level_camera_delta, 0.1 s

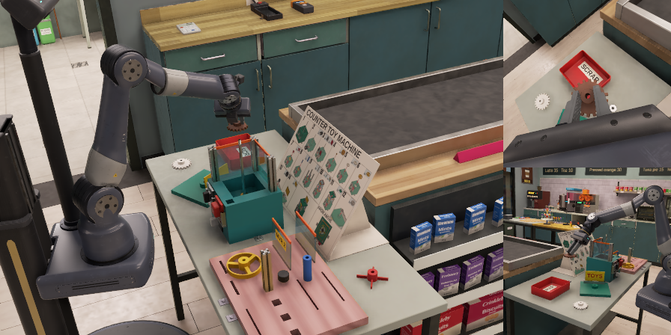R -106 822 1752, 6 77 64, 100 0 -10, 25. Base. Camera 1805, -4 50 87, 100 7 0

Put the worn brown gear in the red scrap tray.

R498531542500498500475 B500500500
